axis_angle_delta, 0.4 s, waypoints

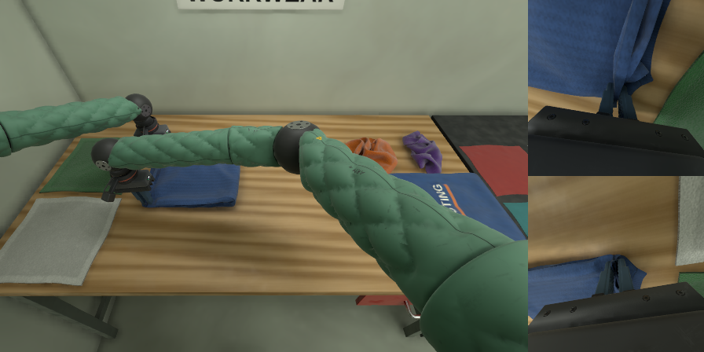R 640 385 818, 1 -13 -99, 0 99 -13, 10. L 856 384 818, 0 -12 -99, 0 99 -12, 10. Base. Head 0 48. Camera 141 7 1504, 66 0 -75, 0 -100 0

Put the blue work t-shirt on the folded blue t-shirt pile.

right position: 0.0 -0.5 -0.7; rotation: 0.02 1.00 -0.06 0.6; gripper: 0.7
left position: -0.1 -0.5 -0.5; rotation: -0.84 0.54 0.09 0.2; gripper: 0.7
